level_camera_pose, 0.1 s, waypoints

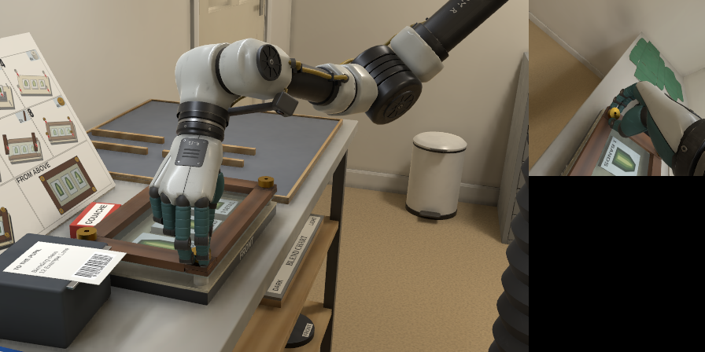R -67 366 710, 1 100 1, -19 1 -98, 16, tips 14 32 124, 24 64 125, 6 63 125, -10 40 61, -21 40 55. Base. Camera 434, 1 35 94, 100 -3 0
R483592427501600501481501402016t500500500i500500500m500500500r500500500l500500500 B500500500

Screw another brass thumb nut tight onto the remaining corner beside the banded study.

R483592427501600500425501434001t503517494i498490497m499492497r500500497l500500498
